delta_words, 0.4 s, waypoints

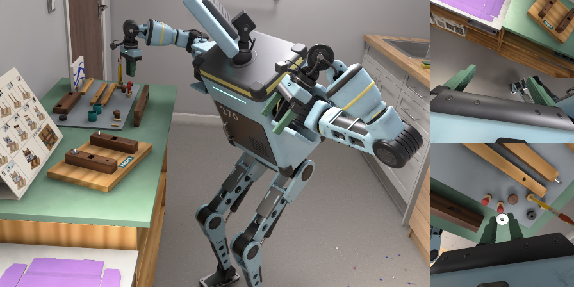R -346 653 1961, -1 100 0, -70 -1 72, 25. L 194 461 1079, -50 86 -8, -16 0 99, 110. Base. Camera 765, 4 45 89, 100 -8 0

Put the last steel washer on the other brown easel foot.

R left 3 up 5 near 148 cw 8 close 24 L up 1 tipaway 0 B500500500
